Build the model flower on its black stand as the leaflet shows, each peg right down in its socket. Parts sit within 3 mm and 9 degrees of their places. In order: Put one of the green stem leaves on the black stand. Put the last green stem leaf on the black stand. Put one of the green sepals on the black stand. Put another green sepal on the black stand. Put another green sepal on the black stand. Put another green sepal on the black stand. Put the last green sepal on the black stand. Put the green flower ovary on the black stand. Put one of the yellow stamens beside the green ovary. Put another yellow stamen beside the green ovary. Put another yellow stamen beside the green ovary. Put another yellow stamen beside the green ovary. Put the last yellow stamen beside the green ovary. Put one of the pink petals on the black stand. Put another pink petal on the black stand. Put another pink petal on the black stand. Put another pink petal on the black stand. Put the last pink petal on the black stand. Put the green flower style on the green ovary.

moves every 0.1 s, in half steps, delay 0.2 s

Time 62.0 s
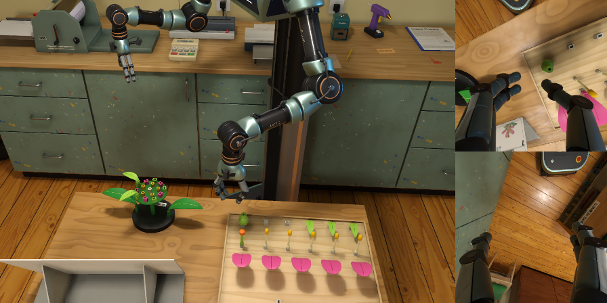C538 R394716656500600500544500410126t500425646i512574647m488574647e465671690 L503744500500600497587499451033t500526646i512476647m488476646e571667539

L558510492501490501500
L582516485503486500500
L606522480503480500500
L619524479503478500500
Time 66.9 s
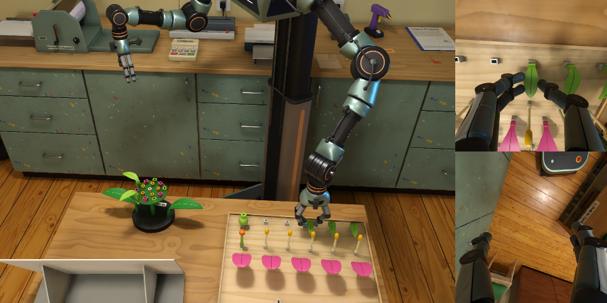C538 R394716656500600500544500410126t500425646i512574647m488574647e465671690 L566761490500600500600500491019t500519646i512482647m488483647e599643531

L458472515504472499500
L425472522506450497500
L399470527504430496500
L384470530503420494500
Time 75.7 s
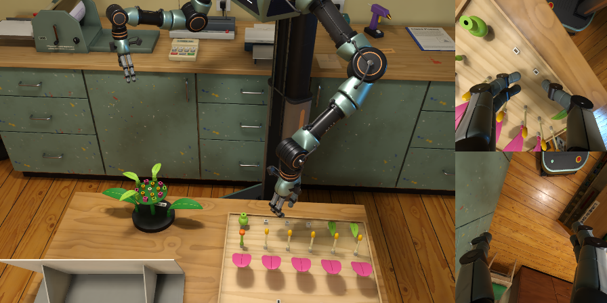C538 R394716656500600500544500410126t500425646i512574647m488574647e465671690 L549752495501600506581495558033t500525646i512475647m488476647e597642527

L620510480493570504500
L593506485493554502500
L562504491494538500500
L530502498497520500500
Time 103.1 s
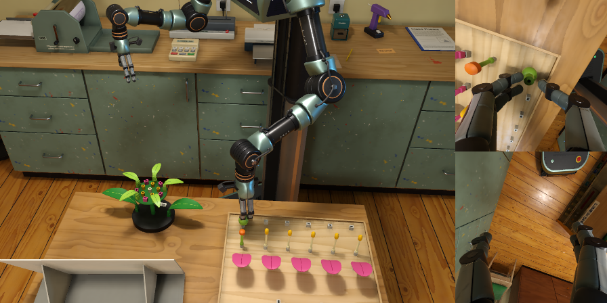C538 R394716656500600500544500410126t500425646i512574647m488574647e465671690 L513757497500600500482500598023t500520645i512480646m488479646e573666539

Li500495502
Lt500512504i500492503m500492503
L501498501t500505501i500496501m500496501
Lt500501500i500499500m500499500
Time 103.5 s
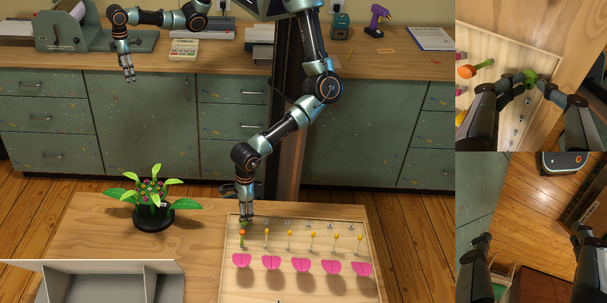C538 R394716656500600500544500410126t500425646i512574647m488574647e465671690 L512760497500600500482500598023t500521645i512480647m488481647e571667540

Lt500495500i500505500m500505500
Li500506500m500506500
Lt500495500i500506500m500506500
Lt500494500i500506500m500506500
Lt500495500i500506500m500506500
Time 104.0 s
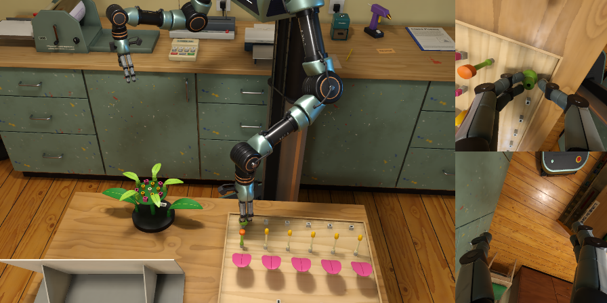C538 R394716656500600500544500410126t500425646i512574647m488574647e465671690 L512760497500600500482500598019t500519646i512482647m488483647e571667540

Lt500495500i500506500m500506500
Lt500499499i500502499m500506499
Lt500496498i500503498m500503498
Lt500493497i500505498m500504498
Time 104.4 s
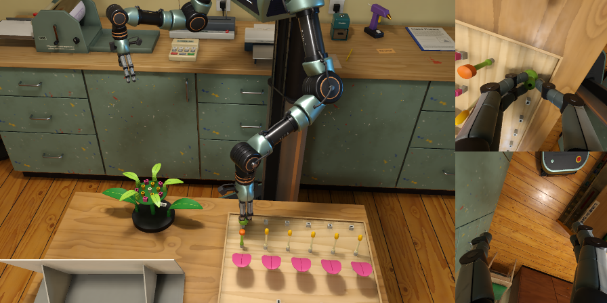C538 R394716656500600500544500410126t500425646i512574647m488574647e465671690 L512759497500600500482500598009t500514646i512488648m488488647e571667540

hold
hold
Li500505498m500504498
hold
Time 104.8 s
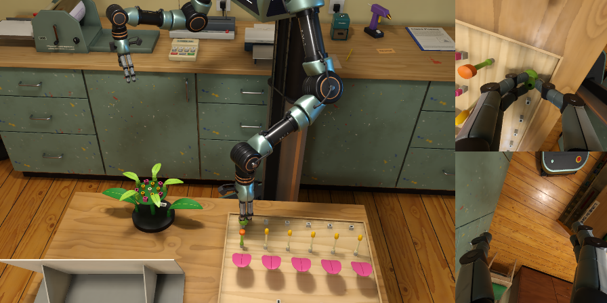C538 R394716656500600500544500410126t500425646i512574647m488574647e465671690 L513760497500600500482500598008t500513645i512488647m488489647e571667540

hold
L501480501
L500464503
L486456503500498500500
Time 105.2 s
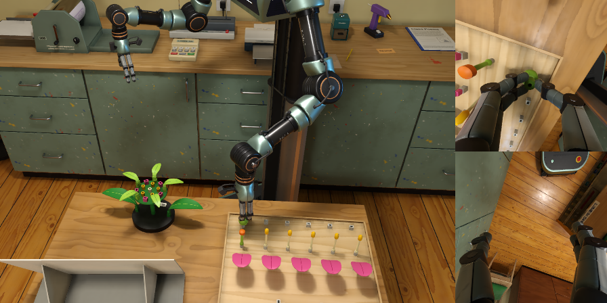C538 R394716656500600500544500410126t500425646i512574647m488574647e465671690 L512760497500600500482500598008t500513645i512488647m488489647e571667540

L468458505
L432452504501496501500
L402446506
L383440506500500500500
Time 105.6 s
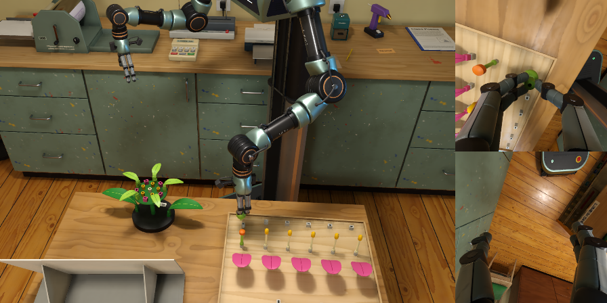C538 R394716656500600500544500410126t500425646i512574647m488574647e465671690 L508751498500600500481500598008t500513645i512488647m488489647e570667538

L383442506499504499500
L381442507500504500500
L383442509501504501500
L384440510500506500500
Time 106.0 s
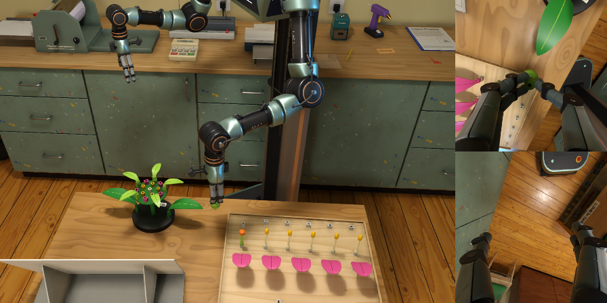C538 R394716656500600500544500410126t500425646i512574647m488574647e465671690 L486740498500600500481500598008t500513645i512488647m488489647e554670539

L381442513499508501500
L379448524499506501500
L382460533501506501500
L400478540501506501500
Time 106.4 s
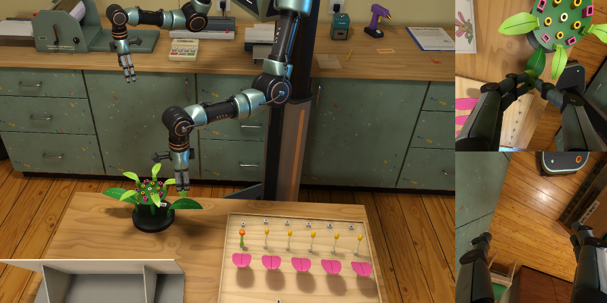C538 R394716656500600500544500410126t500425646i512574647m488574647e465671690 L461729500499600500485499599008t500513645i512488647m488489647e530669541

L421494538
L455510526
L485518510500502503500
L501514501
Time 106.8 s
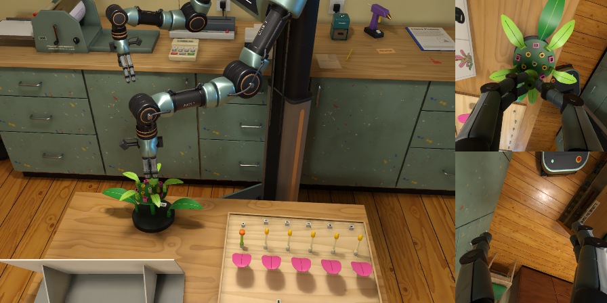C538 R394716656500600500544500410126t500425646i512574647m488574647e465671690 L438724508499600501489499599008t500513645i512488647m488489647e508661547

L504504501500500500500
hold
L501498501
hold
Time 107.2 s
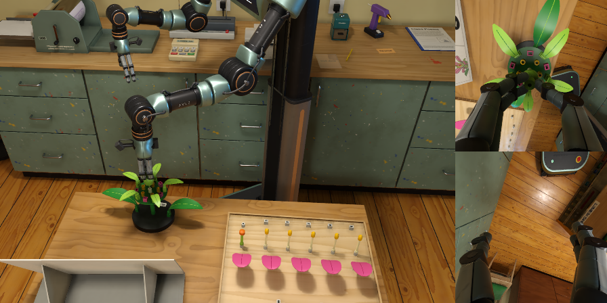C538 R394716656500600500544500410126t500425646i512574647m488574647e465671690 L437727509499600501489498599008t500513645i512488647m488489647e507661547

L503498500
hold
hold
hold
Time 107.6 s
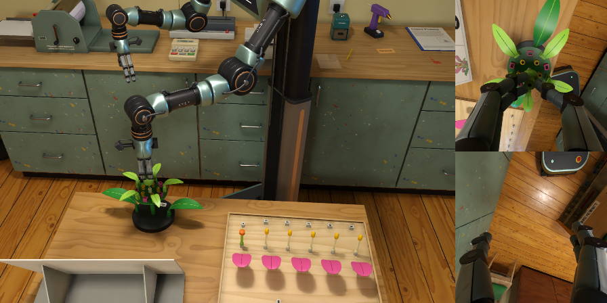C538 R394716656500600500544500410126t500425646i512574647m488574647e465671690 L437727509499600501489499599008t500513645i512488647m488489647e507661547

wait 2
L500498500
L499500499499500499500
L500504500
L504506501
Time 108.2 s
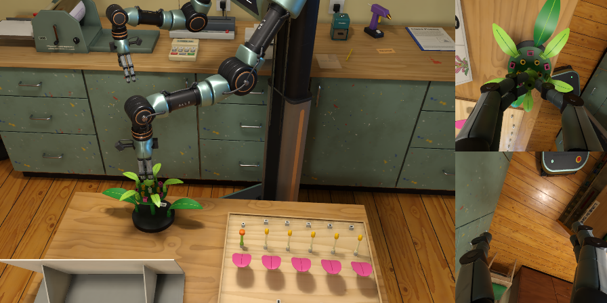C538 R394716656500600500544500410126t500425646i512574647m488574647e465671690 L437727509499600501489499599008t500513645i512488647m488489647e507661547

L506504503
L507504501
L504506501
L503508500
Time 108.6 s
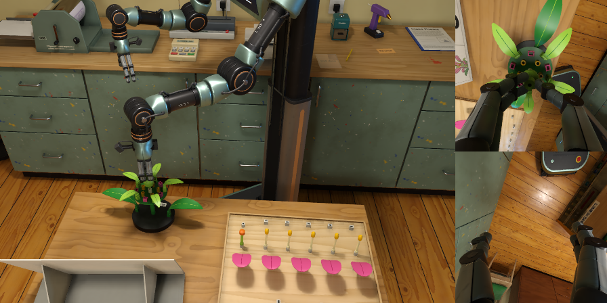C538 R394716656500600500544500410126t500425646i512574647m488574647e465671690 L437728509500600501489499599008t500513645i512488647m488489647e507661547

L501508501
L501508501
L501508501
L501506501
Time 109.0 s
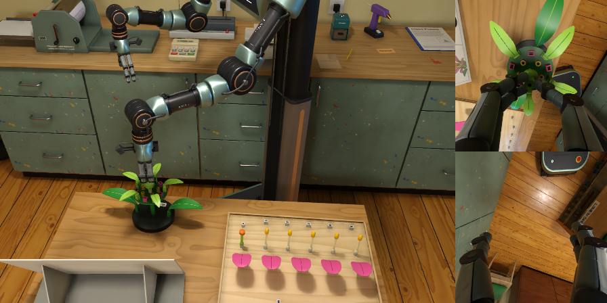C538 R394716656500600500544500410126t500425646i512574647m488574647e465671690 L437730509500600501489499599008t500513645i512488647m488489647e507661547

hold
hold
hold
hold
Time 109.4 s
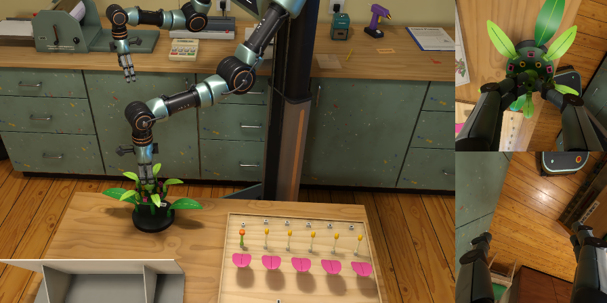C538 R394716656500600500544500410126t500425646i512574647m488574647e465671690 L437732509500600501489499599008t500513645i512488647m488489647e506660547

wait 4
Lt500497499i500502499m500502499
L503498500t500501500i500499500m500499500
Lt500502500i500498500m500498500
Lt500503500i500497500m500497500
Lt500504500i500496500m500496500
Lt500506500i500493500m500493500
hold
hold
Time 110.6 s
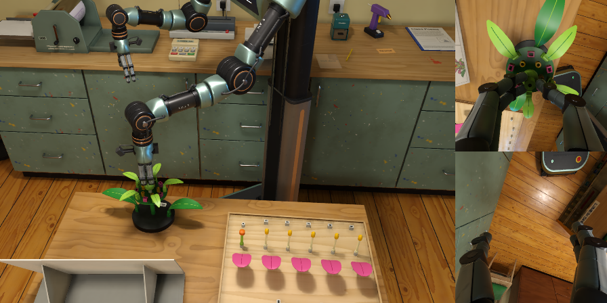C538 R394716656500600500544500410126t500425646i512574647m488574647e465671690 L437732509500600501489499599014t500516646i512485647m488486647e506660547

hold
hold
L504490501
L504476501
L515474496500504500500
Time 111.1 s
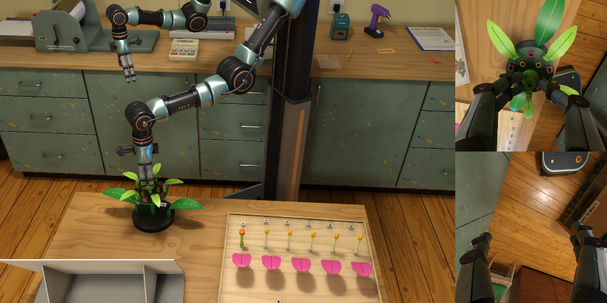C538 R394716656500600500544500410126t500425646i512574647m488574647e465671690 L437732509500600501489499599024t500521646i512480647m488480647e506661547

L535480487500508500500
L565494474503516500500
L591508461504524499500
L610520453503530500500
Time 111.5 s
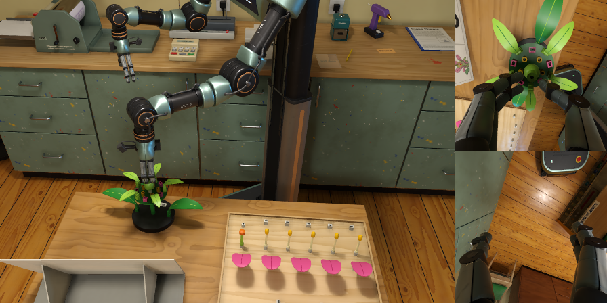C538 R394716656500600500544500410126t500425646i512574647m488574647e465671690 L440728508499600501492499600024t500521646i512480647m488480647e510663546

L615524453503530500500
L621528450501530501500
L620528452501530501500
L618528456499530501500
